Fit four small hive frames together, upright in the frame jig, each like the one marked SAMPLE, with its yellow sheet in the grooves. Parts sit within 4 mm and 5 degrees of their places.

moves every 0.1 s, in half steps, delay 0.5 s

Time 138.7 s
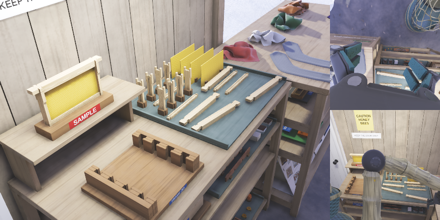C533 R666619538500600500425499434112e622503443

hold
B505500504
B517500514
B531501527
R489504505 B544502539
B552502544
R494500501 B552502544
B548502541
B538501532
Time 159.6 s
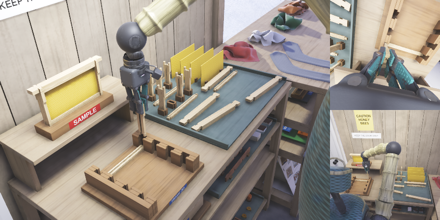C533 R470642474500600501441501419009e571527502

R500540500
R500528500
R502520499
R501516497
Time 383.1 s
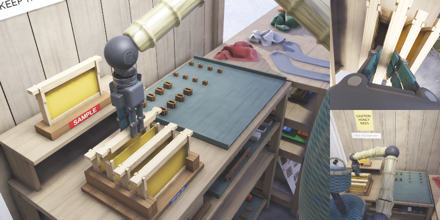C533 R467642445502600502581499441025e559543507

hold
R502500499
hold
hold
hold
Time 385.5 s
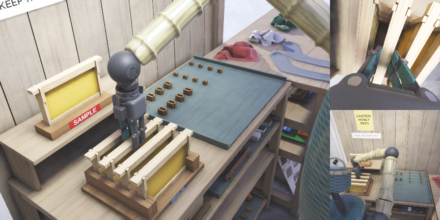C533 R467651445502600502581500441025e557546508

R501488497
R500478500
R500458500
R502440499
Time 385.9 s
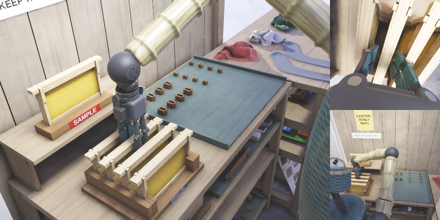C533 R467652445502600502581500441045e557546508

R507422495e526472499
R515412489e530468500
R532418479e535460495
R545428467e537458490
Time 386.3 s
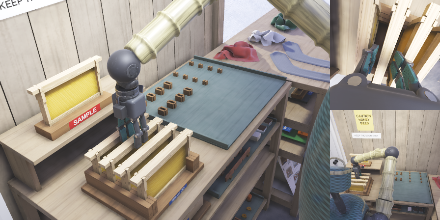C533 R467649445502600502581500441045e558544507

R548446461e534464492
R546460465
R533476477
R522486486
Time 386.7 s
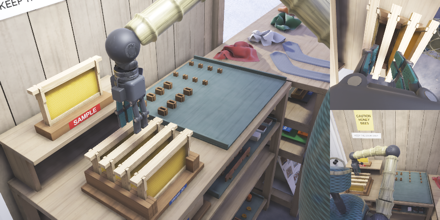C533 R469632444501600502581500441045e565536507

R509494491
R503498497
hold
hold
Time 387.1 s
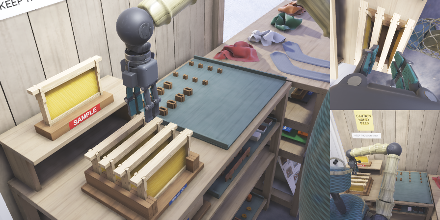C533 R479621436501600502581500441045e571529505

hold
hold
hold
hold
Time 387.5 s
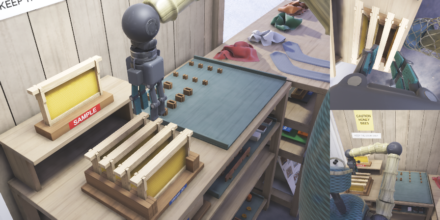C533 R481619435502600502581500441045e572528505

hold
hold
hold
hold
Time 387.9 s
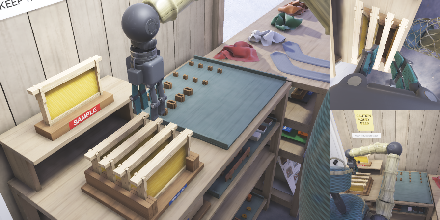C533 R481619435502600502581500441045e572528505

hold
hold
hold
hold
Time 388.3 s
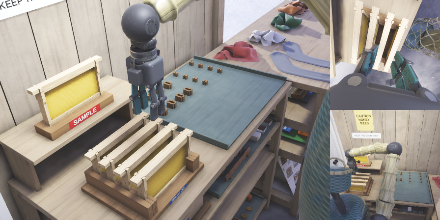C533 R481619435502600502581500441045e572528505

done
